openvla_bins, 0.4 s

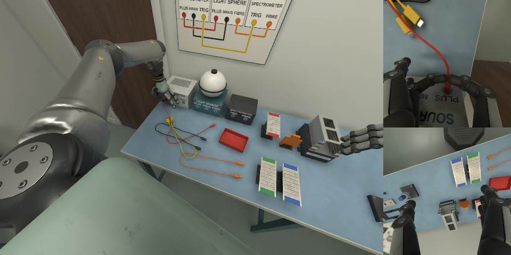R 460 73 334, 0 63 78, -84 -43 34, 126, tips 0 -75 145, 23 74 147, 0 74 147, -23 74 147. L -168 -160 872, 5 66 75, -92 -26 29, 0, tips 0 11 130, 23 -78 145, 0 -7 131, -23 -78 145. Base. Head 33 51. Camera 1476, 0 -63 -78

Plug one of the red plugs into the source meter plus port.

128 128 128 128 128 128 255 128 128 128 128 128 128 128 128 128 128 128 128 126 130 124 128 128 128 7 128 132 130 128 128 128 128 121 131 128 128 128 128 128 128 128 128
